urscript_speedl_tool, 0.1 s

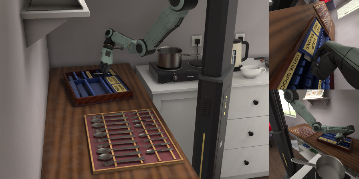R -205 755 2049, -37 93 8, 10 12 -99, 0, tips 23 45 129, 25 67 130, 8 53 78, -14 51 68. Base. Camera 813, 0 39 92, 100 0 0

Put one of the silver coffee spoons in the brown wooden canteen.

speedl(in_tool([0.008, 0.009, 0.029, 0.00, 0.00, 0.00]), a=5)
rq_move(254)
set_thumb([-0.010, -0.020, 0.010])
set_index([0.000, 0.000, 0.000])
set_middle([0.000, 0.000, 0.000])
set_ring([0.000, 0.000, 0.000])
set_base([0.000, 0.000, 0.00])
